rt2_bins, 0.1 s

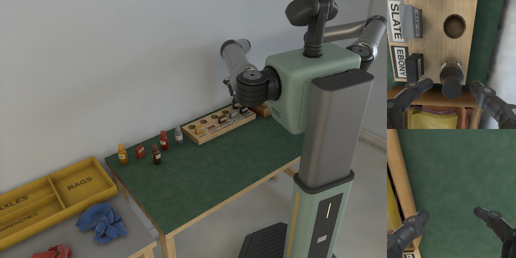R 446 -319 149, 0 0 -100, -97 -22 0, 61, tips 0 -40 145, 23 101 131, 0 39 147, -23 103 129. L 650 -12 112, 1 1 -100, 98 22 1, 50, tips 0 35 144, 23 -99 132, 0 -34 147, -23 -98 134. Base. Camera -879 807 1083, 78 -28 -57, -37 -93 -6

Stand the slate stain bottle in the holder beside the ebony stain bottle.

0 128 128 128 128 128 128 130 128 128 128 128 128 128 128 128 128 128 128 128 128 128 129 128 128 128 151 128 128 128 128 128 128 128 128 128 128 127 127 128 128 128
